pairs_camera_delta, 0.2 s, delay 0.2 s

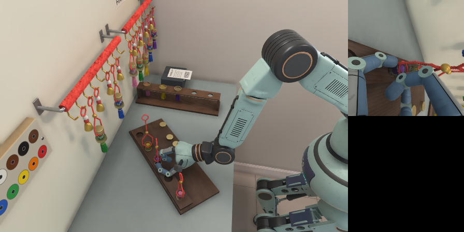R -65 154 906, -91 18 38, -10 -97 21, 33, tips 0 -24 135, -18 -11 95, -25 14 147. Base. Camera 1564, 0 -72 -69

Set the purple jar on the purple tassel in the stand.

position x=+0 y=+0 z=+0 rotation rx=+0.1 ry=+0.0 rz=+0.0 grip=-5 thumb thumb_x=+0 thumb_y=+6 thumb_z=-1 index index_x=+0 index_y=+0 index_z=+0 middle middle_x=+4 middle_y=-2 middle_z=+1 | base forward=+0 left=+0 turn_left=+0.0
